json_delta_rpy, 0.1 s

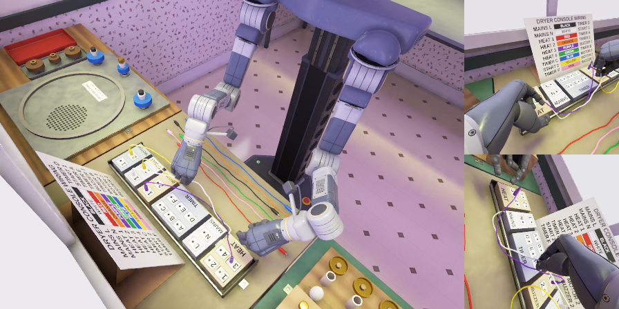R 575 -4 120, 12 -16 -98, 80 60 0, 0, tips 14 44 125, 16 53 126, 6 46 64, -10 43 56, -22 42 51. L 559 237 123, -11 -56 -82, -98 19 0, 12, tips 15 -29 124, 16 -67 126, 6 -44 74, -10 -40 66, -21 -39 60. Base. Camera 883 437 920, -47 -41 -78, -71 70 7

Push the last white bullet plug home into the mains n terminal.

{"right": {"position": {"x": 0.1, "y": 2.5, "z": 0.7}, "rotation": {"roll": 0.5, "pitch": 0.3, "yaw": -0.5}}}
